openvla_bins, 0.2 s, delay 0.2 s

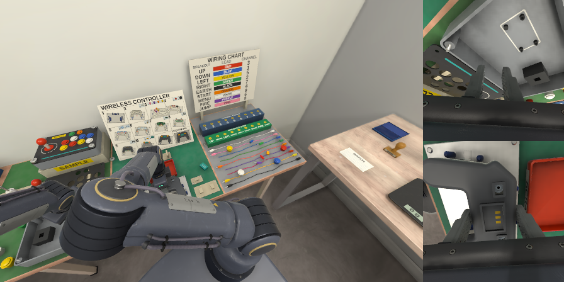R -211 200 716, 0 66 75, -38 -69 61, 65. L -527 262 614, -40 49 77, -33 71 -63, 26. Base. Camera 1527, 0 -66 -75

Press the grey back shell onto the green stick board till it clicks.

129 133 133 128 128 128 126 128 128 128 128 128 128 59 128 128 128
